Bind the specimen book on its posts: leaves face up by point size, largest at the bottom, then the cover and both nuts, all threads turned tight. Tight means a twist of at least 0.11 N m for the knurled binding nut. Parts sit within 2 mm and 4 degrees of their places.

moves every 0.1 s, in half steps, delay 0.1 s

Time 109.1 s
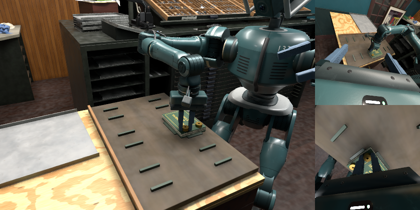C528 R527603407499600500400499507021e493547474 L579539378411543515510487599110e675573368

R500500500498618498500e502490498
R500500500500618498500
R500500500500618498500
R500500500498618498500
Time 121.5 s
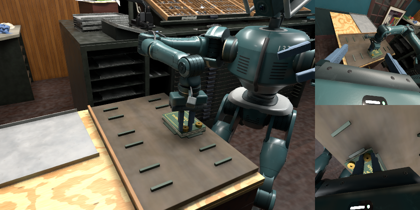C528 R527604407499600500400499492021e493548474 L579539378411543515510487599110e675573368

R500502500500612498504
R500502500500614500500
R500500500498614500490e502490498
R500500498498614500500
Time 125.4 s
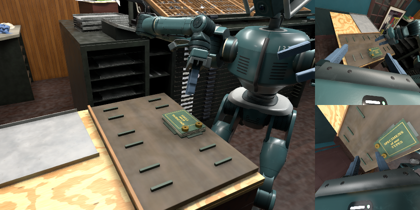C528 R528573410481587454502548588046e491534494 L579538378411543515510487599110e675573368

hold
hold
hold
hold
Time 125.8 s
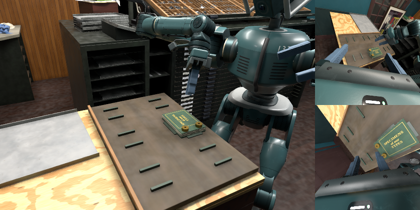C528 R528573410481587454502547588046e491534494 L579538378411542515510487599110e675573368

hold
hold
hold
hold
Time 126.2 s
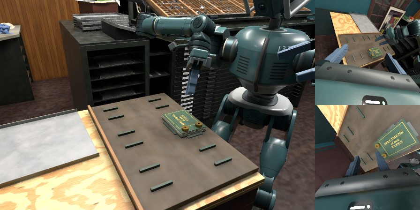C528 R528573410481587454502547588046e491534494 L579538378411542515510487599110e675573368

done
